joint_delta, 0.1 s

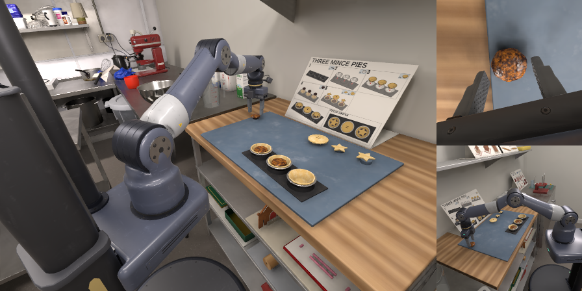R joints -3 70 29 0 81 10, 718 34 50, -1 0 -100, -13 -99 0, 57. Torso joints 517. Base. Camera -183 -424 437, 68 54 -49, 58 -81 -9

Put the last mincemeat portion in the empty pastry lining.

R501508507500484499500
